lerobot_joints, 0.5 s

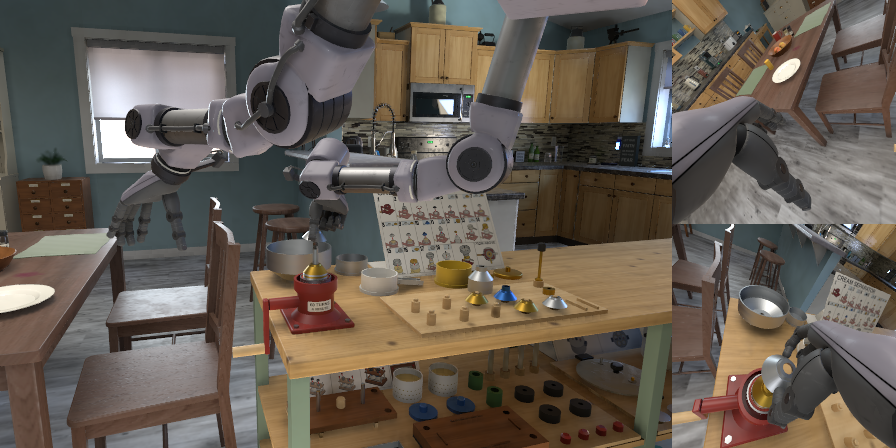R joints 7 0 81 -33 -71 86, 497 -359 998, 19 8 -98, 25 -97 -3, 28, tips 15 17 108, 24 76 110, 5 44 67, -12 42 59, -27 39 55. L joints 34 -19 55 157 54 -167, 641 -27 1046, 0 0 -100, -100 0 0, 96, tips 15 12 123, 26 -105 124, 5 -106 125, -16 -106 122, -40 -102 103. Torso joints 712. Base. Camera -34 564 1241, 45 -87 -19, -89 -46 0
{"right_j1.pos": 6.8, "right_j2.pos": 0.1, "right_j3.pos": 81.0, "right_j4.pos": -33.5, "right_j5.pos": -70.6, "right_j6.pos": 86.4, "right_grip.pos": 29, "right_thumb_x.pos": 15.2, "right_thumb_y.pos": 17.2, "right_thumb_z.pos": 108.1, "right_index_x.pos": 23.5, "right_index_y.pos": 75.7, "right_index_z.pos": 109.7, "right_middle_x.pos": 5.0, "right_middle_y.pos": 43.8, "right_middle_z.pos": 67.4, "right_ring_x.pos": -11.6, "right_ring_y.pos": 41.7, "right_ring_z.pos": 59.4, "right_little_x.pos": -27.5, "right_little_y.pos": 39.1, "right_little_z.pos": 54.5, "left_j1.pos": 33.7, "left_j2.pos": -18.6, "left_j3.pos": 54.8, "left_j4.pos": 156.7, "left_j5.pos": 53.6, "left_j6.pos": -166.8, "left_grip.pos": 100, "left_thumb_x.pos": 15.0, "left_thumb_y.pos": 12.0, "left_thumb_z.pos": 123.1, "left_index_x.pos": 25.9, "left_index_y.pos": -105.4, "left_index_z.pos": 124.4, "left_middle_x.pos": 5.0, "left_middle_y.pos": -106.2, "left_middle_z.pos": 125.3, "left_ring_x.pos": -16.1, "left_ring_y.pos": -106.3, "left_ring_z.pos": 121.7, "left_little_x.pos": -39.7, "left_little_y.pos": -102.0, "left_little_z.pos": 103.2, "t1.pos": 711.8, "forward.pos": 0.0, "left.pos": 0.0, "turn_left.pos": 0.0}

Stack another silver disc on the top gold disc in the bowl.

{"right_j1.pos": 6.9, "right_j2.pos": 0.3, "right_j3.pos": 76.1, "right_j4.pos": -34.4, "right_j5.pos": -66.5, "right_j6.pos": 89.3, "right_grip.pos": 13, "right_thumb_x.pos": 15.7, "right_thumb_y.pos": 23.0, "right_thumb_z.pos": 107.9, "right_index_x.pos": 23.5, "right_index_y.pos": 69.9, "right_index_z.pos": 109.2, "right_middle_x.pos": 5.0, "right_middle_y.pos": 43.8, "right_middle_z.pos": 67.3, "right_ring_x.pos": -11.5, "right_ring_y.pos": 41.7, "right_ring_z.pos": 59.4, "right_little_x.pos": -27.2, "right_little_y.pos": 39.2, "right_little_z.pos": 54.5, "left_j1.pos": 33.6, "left_j2.pos": -18.6, "left_j3.pos": 54.8, "left_j4.pos": 156.7, "left_j5.pos": 53.6, "left_j6.pos": -166.8, "left_grip.pos": 100, "left_thumb_x.pos": 15.0, "left_thumb_y.pos": 12.0, "left_thumb_z.pos": 123.1, "left_index_x.pos": 25.9, "left_index_y.pos": -105.4, "left_index_z.pos": 124.4, "left_middle_x.pos": 5.0, "left_middle_y.pos": -106.2, "left_middle_z.pos": 125.3, "left_ring_x.pos": -16.1, "left_ring_y.pos": -106.3, "left_ring_z.pos": 121.7, "left_little_x.pos": -39.7, "left_little_y.pos": -102.0, "left_little_z.pos": 103.2, "t1.pos": 711.8, "forward.pos": 0.1, "left.pos": -0.1, "turn_left.pos": 0.0}
